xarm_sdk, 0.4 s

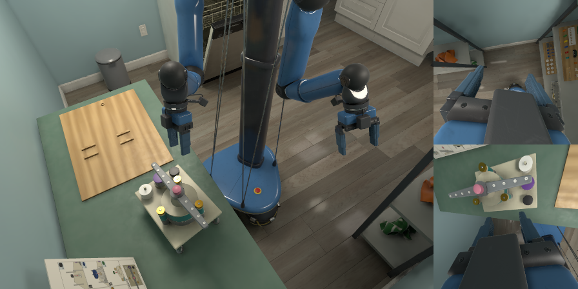R 540 12 266, 33 16 -93, -31 -91 -27, 58. L 254 497 238, 24 40 -88, 66 -73 -15, 94. Base. Camera 936 401 930, -53 -34 -78, -50 87 -4
right.set_servo_cartesian([540.0, 12.3, 266.4, -163.8, -14.7, -22.8])
right.set_gripper_position(523)
left.set_servo_cartesian([253.7, 496.5, 237.6, -170.5, -26.4, 37.9])
left.set_gripper_position(850)
base.move(0.0, 0.0, 0.0)

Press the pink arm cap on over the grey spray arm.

right.set_servo_cartesian([512.5, -0.8, 267.8, -161.6, -16.4, -23.4])
left.set_servo_cartesian([254.4, 496.9, 237.2, -170.5, -26.4, 37.9])
base.move(0.1, -0.1, 0.0)
